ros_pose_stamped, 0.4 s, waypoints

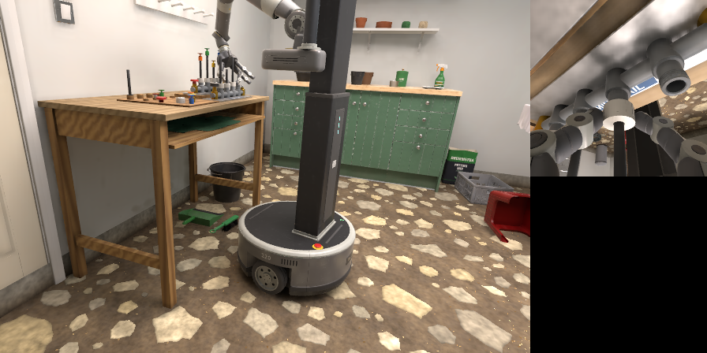R 518 -118 932, -46 21 -86, -49 -87 5, 32, tips 0 -29 175, 30 121 161, 0 27 177, -30 119 162. Base. Camera -606 1357 999, 48 -81 -32, -85 -52 5
pose: {position: {x: 0.5181, y: -0.1180, z: 0.9318}, orientation: {x: -0.932, y: 0.250, z: 0.258, w: 0.043}}
gripper: {position: 0.0320}
thumb: {thumb_x: 0.0000, thumb_y: -0.0285, thumb_z: 0.1754}
index: {index_x: 0.0303, index_y: 0.1206, index_z: 0.1607}
middle: {middle_x: 0.0000, middle_y: 0.0267, middle_z: 0.1774}
ring: {ring_x: -0.0303, ring_y: 0.1192, ring_z: 0.1618}
base: {forward: 0.0000, left: 0.0000, turn_left: 0.000}

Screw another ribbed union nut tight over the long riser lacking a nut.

pose: {position: {x: 0.5163, y: -0.1205, z: 0.9324}, orientation: {x: -0.813, y: 0.520, z: 0.233, w: 0.118}}
gripper: {position: 0.0162}
thumb: {thumb_x: 0.0000, thumb_y: -0.0112, thumb_z: 0.1704}
index: {index_x: 0.0303, index_y: 0.1070, index_z: 0.1700}
middle: {middle_x: 0.0000, middle_y: 0.0010, middle_z: 0.1684}
ring: {ring_x: -0.0303, ring_y: 0.1090, ring_z: 0.1690}
base: {forward: 0.0002, left: 0.0000, turn_left: 0.000}
